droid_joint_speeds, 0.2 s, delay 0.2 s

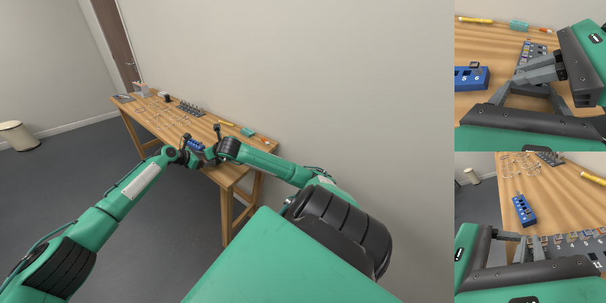R joints 6 56 -4 128 -155 74 45, 570 -424 46, 79 -16 -59, -19 -98 1, 12. L joints 69 -18 -78 51 104 -46 129, 552 -404 20, -16 -84 -53, -98 19 1, 80. Torso joints 521. Camera 113 -66 504, 53 -57 -62, -73 -68 0

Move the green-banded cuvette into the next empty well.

[0.14, 0.05, 0.02, 0.04, 0.13, 0.14, -0.02, 1.00, 0.00, 0.00, 0.00, 0.00, 0.00, 0.00, 0.00, 0.37, 0.000]
